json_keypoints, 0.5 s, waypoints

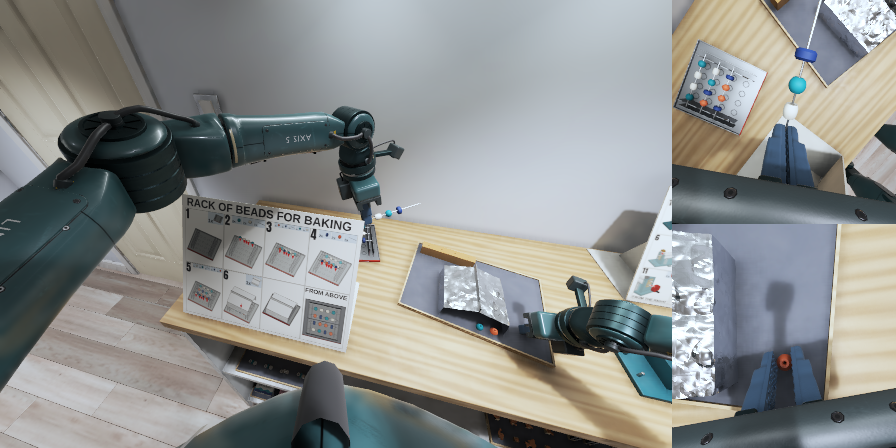R 355 -462 25, 39 -9 -92, -20 -98 1, 17. L 534 -90 227, 4 -21 -98, -99 -16 0, 1. Base. Camera 114 -4 575, 76 -3 -65, -4 -100 0
{"right": {"points": [308.1, -452.2, 134.7, 358.6, -444.5, 24.6, 351.2, -480.3, 24.8]}, "left": {"points": [529.2, -65.1, 344.4, 523.2, -91.7, 227.1, 543.8, -88.5, 227.2]}, "base": [0.0, 0.0, 0.000]}

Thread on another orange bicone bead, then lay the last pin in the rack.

{"right": {"points": [336.0, -441.3, 189.0, 382.9, -419.0, 79.6, 375.6, -450.3, 74.9]}, "left": {"points": [529.1, -65.1, 344.5, 523.6, -91.7, 227.2, 543.4, -88.5, 227.2]}, "base": [0.0, 0.1, 0.000]}
